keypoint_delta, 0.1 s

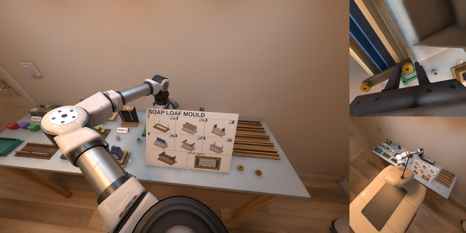R -67 494 507, 0 100 -1, -34 -1 -94, 36. Base. Camera 1487, 0 68 73, 100 0 0

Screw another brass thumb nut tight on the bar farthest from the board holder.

R500500499481499470519500535
